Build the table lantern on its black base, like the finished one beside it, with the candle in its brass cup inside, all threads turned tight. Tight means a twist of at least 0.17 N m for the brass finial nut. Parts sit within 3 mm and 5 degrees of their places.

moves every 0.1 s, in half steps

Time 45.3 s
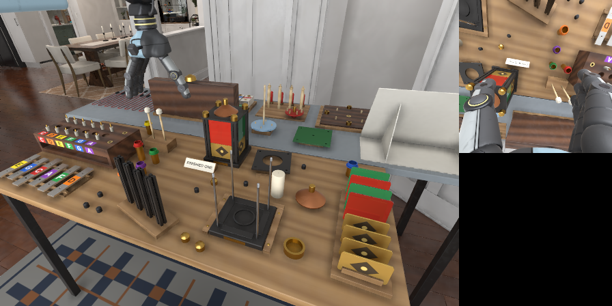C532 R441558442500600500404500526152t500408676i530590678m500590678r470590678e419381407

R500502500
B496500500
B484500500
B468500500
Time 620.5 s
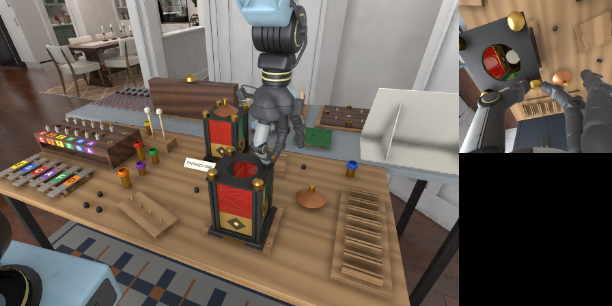C532 R523581379499600500567500574017t500479675i530595676m500519678r470596676e471443303

R497498505
R497498505500502500500
R497498505
R500502500500500500500
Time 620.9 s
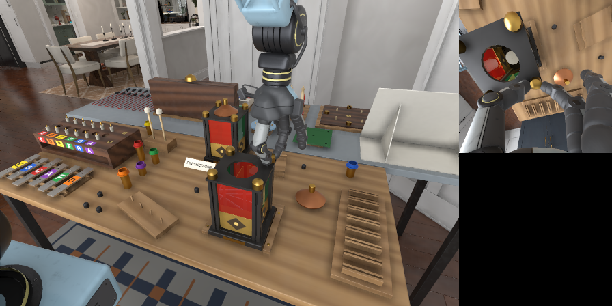C532 R523581379499600499569501573017t500479675i530595677m500519678r470596676e470443304

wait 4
R500502500
hold
hold
hold
Rt500517493m500473488
Rt500504499m500493498
Rt500499500m500500501
Rm500501500
Rt500499499
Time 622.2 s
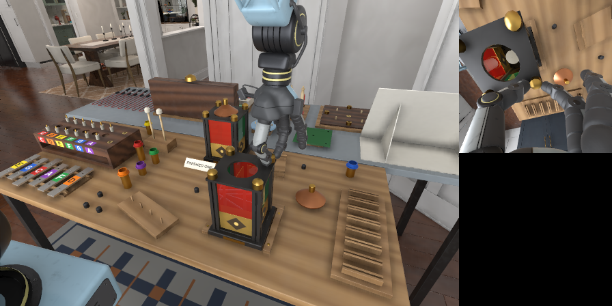C532 R523581379500600499568501573020t500477676i530595677m500521679r470596676e470443304

Rt500499500m500500499
Rt500497500m500503499
Rt500494500i500512493m500506499r500512494
Rt500493500i500519490r500520489
Rt500494500i500520488m500503500r500520488
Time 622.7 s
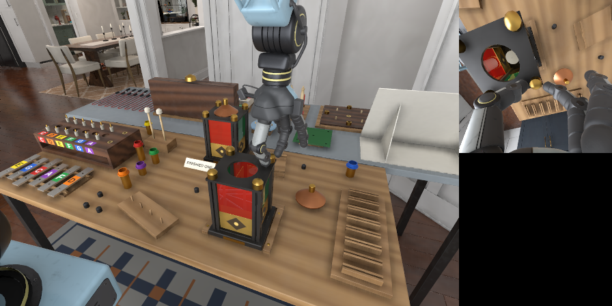C532 R523581379500600499569501573030t500472675i530606671m500526678r470607670e470443304

Rt500498500i500515489r500515489
Ri500506495r500510492
R498502500i500506495
R497500505r500504497
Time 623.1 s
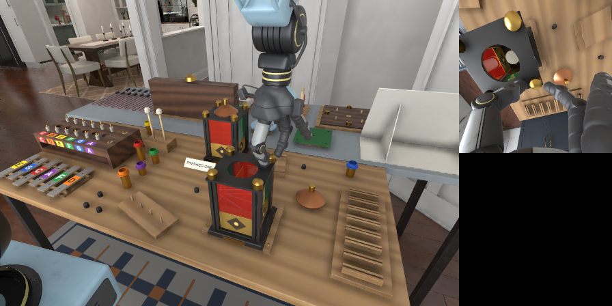C532 R523581379500600499569501573034t500470675i530615665m500527678r470623658e470443304

R497498505502500500500i500506495
R499496504t500501500
R498494500r500502498
R500490500i500505496
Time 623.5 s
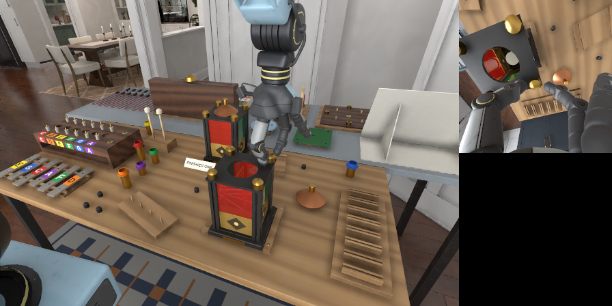C532 R523580380500600500569500573033t500470675i530618663m500527678r470623659e469442304

R500486500i500505496
R500480500i500505496
R498478500500494500500i500503497
R500484500500470500500
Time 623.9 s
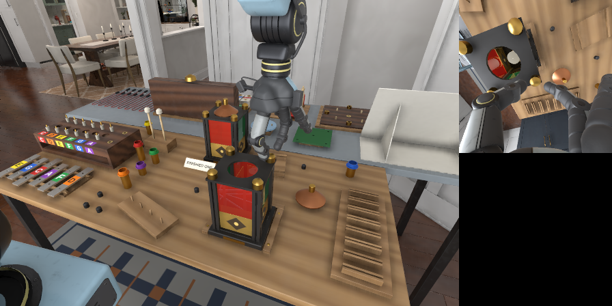C532 R523576380500600500568500574033t500471675i530623658m500527678r470623659e467441303

R502492500500448500500
R502498500500436500500
R500498500500442500500
R500500500500464500500
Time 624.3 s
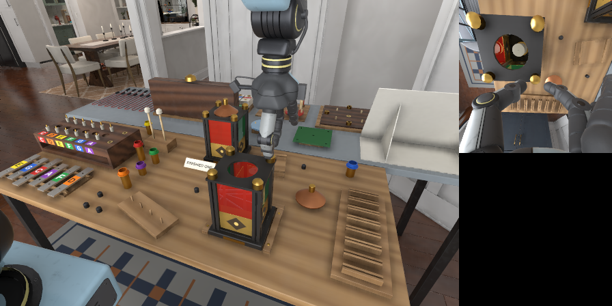C532 R523575380500600500535500594033t500471675i530624657m500527678r470623659e468441300

R500502500
hold
hold
R498516500e510504499
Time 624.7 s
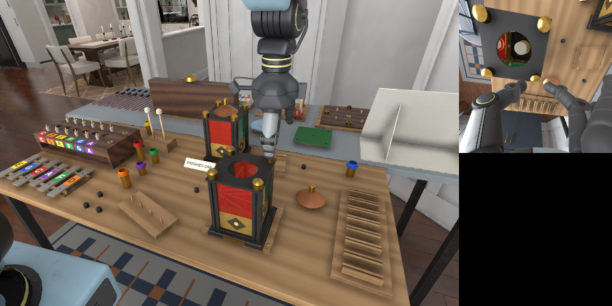C532 R523575380500600500530500596033t500471675i530624657m500527678r470623659e469441300

R498530500
R498538500
R498532500
R498518500
